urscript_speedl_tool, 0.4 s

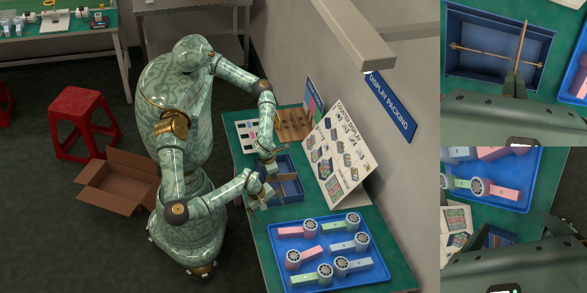R 165 1367 991, 42 91 -1, -80 37 -48, 110. L 205 1390 1194, 28 96 5, 17 0 -98, 2. Base. Camera 1489, -2 71 70, 100 2 0

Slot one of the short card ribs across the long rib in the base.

speedl(in_tool([0.000, 0.000, 0.000, 0.00, 0.00, 0.00]), a=5) # right
rq_move(0) # right
speedl(in_tool([-0.002, -0.005, 0.016, -0.01, 0.02, 0.00]), a=5) # left
rq_move(255) # left
set_base([0.000, 0.000, 0.000])
